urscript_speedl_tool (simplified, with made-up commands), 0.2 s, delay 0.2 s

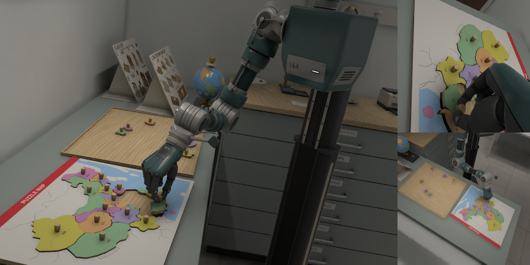R -29 514 909, 1 100 1, -66 2 -75, 2, tips 15 34 124, 16 58 125, 7 44 65, -10 42 58, -21 41 53. Base. Camera 564, 5 33 94, 99 -14 0

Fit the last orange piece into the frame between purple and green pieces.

speedl(in_tool([-0.002, -0.001, 0.023, -0.15, -0.07, 0.05]), a=5)
rq_move(255)
set_thumb([0.000, 0.000, 0.000])
set_index([0.000, 0.000, 0.000])
set_middle([0.000, 0.000, 0.000])
set_ring([0.000, 0.000, 0.000])
set_little([0.000, 0.000, 0.000])
set_base([0.000, 0.000, 0.00])
